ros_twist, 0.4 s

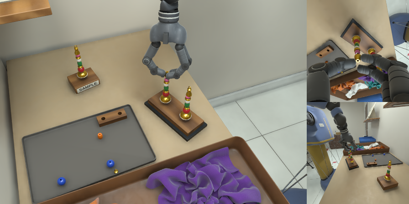R 670 -354 166, 4 33 -94, -94 32 7, 6, tips 0 -16 159, 15 16 160, -15 9 159. Base. Camera 807 324 820, -9 -66 -75, -99 13 1

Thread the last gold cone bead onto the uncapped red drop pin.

twist: {linear: {x: 0.001, y: -0.001, z: -0.020}, angular: {x: 0.00, y: 0.00, z: 0.00}}
gripper: {position: 0.002}
thumb: {thumb_x: 0.000, thumb_y: 0.002, thumb_z: -0.001}
index: {index_x: 0.000, index_y: 0.001, index_z: 0.004}
middle: {middle_x: 0.000, middle_y: 0.000, middle_z: 0.000}
cmd_vel: {linear: {x: 0.000, y: 0.000}, angular: {z: 0.000}}
